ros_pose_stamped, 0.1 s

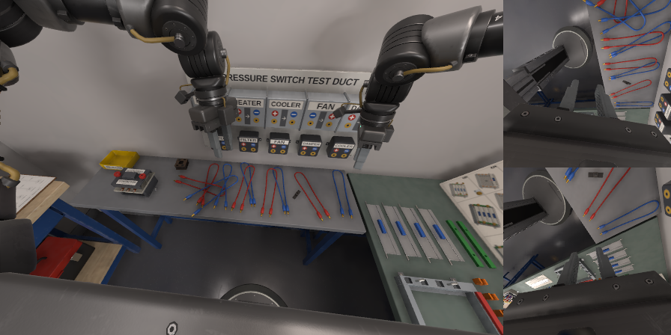R 500 -273 1173, -17 -10 -98, 93 -34 -13, 32. L 450 115 1230, -21 -12 -97, 86 -49 -13, 32. Base. Head 6 49. Camera 127 8 1534, 66 7 -75, 10 -100 0
right_pose: {position: {x: 0.4999, y: -0.2734, z: 1.1733}, orientation: {x: -0.813, y: -0.574, z: 0.099, w: 0.011}}
right_gripper: {position: 0.0324}
left_pose: {position: {x: 0.4505, y: 0.1147, z: 1.2300}, orientation: {x: -0.853, y: -0.507, z: 0.124, w: 0.003}}
left_gripper: {position: 0.0319}
base: {forward: 0.0000, left: 0.0000, turn_left: 0.000}
head: {pan: 0.099, tilt: 0.850}

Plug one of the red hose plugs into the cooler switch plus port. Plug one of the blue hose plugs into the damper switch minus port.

right_pose: {position: {x: 0.4971, y: -0.2754, z: 1.1185}, orientation: {x: -0.674, y: -0.728, z: 0.119, w: 0.043}}
left_pose: {position: {x: 0.4689, y: 0.1290, z: 1.1652}, orientation: {x: -0.743, y: -0.652, z: 0.146, w: 0.034}}
